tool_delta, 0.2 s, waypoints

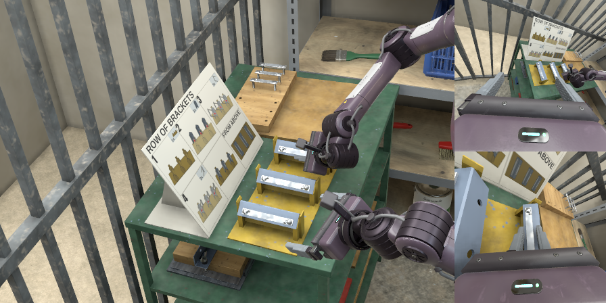R 103 1163 1437, -45 50 74, 29 -71 65, 25. L 79 898 892, -54 51 67, 62 -31 72, 110. Base. Camera 1238, -6 62 78, 100 9 0

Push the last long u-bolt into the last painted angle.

R500500500500500500505 L500500500500500500500 B500500500
